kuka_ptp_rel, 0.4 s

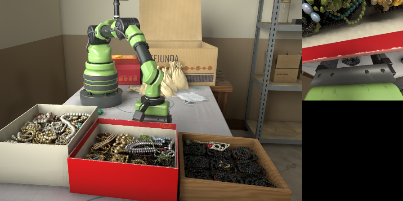R joints 56 75 59 -14 54 27, 236 -345 18, 0 0 -100, -99 11 0, 85. Camera 286 -1134 383, -6 95 -31, 100 7 1

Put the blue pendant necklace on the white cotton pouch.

PTP_REL {A1 0.02, A2 0.06, A3 -0.06, A4 -0.01, A5 0.04, A6 -0.01}
GRIP(44.7)
